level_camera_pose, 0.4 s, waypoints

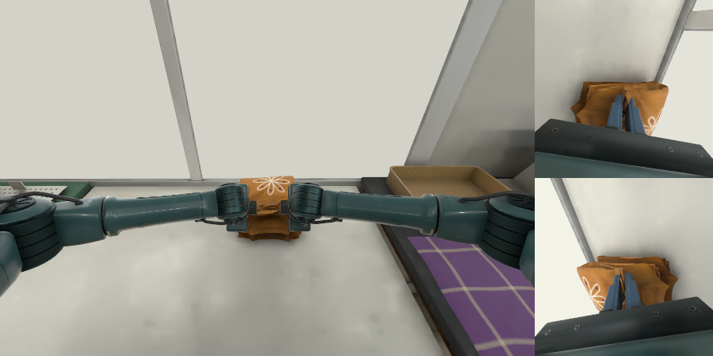R 72 455 488, -3 74 67, -1 67 -74, 7. L -69 457 488, 1 74 67, -1 -67 74, 7. Base. Head 0 35. Camera 1302, 0 57 82, 100 0 0
R518614372497574567499567426007 L483614372501574567499433574007 B500500500 E500500

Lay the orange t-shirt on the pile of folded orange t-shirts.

R518614370497574568499568426005 L483614370501574567499433574004
